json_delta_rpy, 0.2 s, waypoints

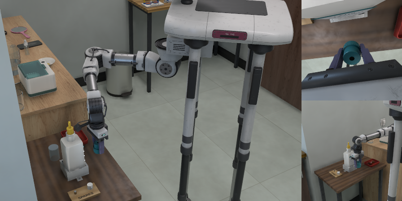R 497 345 87, 0 0 -100, 71 -71 0, 46. Base. Camera 26 1685 1204, 15 -84 -53, -98 -18 1

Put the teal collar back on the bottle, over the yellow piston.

{"arm": {"position": {"x": 6.0, "y": 6.3, "z": 66.0}, "rotation": {"roll": -0.5, "pitch": -0.1, "yaw": 6.5}, "grip": 0.34}, "base": {"forward": -0.2, "left": 0.1, "turn_left": 0.0}}
